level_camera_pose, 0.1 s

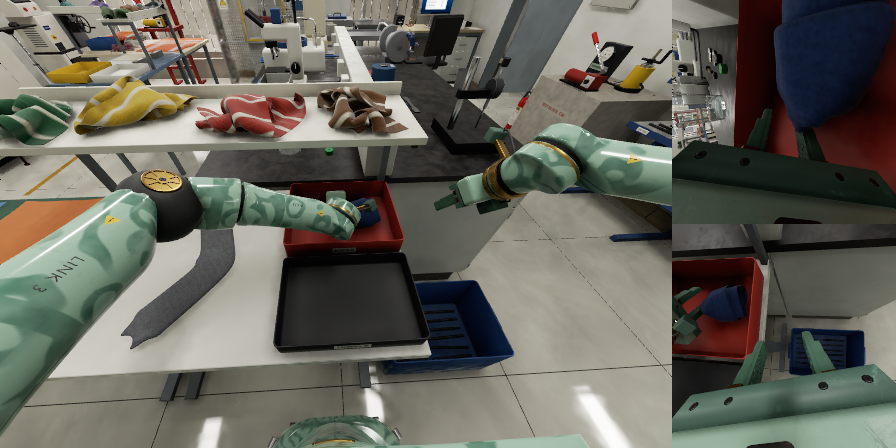R 261 344 377, -17 84 51, 95 1 31, 50. L -4 467 481, -4 62 79, 3 79 -62, 33. Base. Head -3 48. Camera 504, 0 74 67, 100 0 0
R565586344483584551595501531050 L499617370496562579503579438033 B500500500 E500500

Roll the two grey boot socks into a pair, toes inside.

L498616370496562579503579438033 E499500
